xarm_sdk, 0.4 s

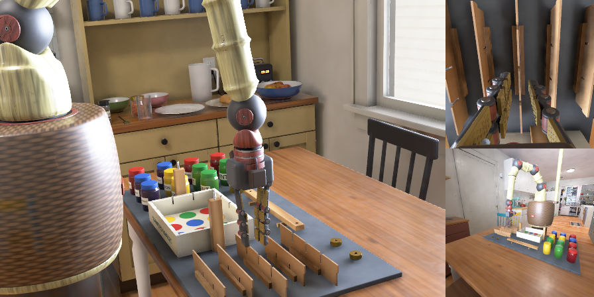R 474 -147 98, 0 0 -100, -98 -20 0, 26. Camera 224 -1235 608, 17 95 -26, 98 -20 -7
arm.set_servo_cartesian([474.3, -146.7, 98.3, 179.9, 0.2, -78.6])
arm.set_gripper_position(165)

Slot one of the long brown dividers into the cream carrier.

arm.set_servo_cartesian([480.0, -169.2, 62.3, 179.9, 0.1, -78.6])
